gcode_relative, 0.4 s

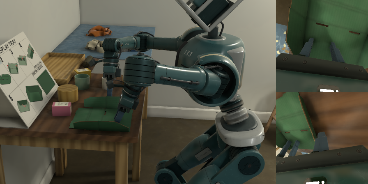R 428 -60 47, 0 32 -95, -2 -95 -32, 0. L 380 125 18, 39 0 -92, -1 -100 0, 50. Base. Camera 252 1434 668, 3 -93 -37, -100 -5 3

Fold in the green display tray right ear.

T1 G91 G1 X67.4 Y-1.1 Z-15.2 A0.0 B0.0 C0.0 S0.5
T2 G91 G1 X0.0 Y0.0 Z0.0 A0.0 B0.0 C0.0 S50.4
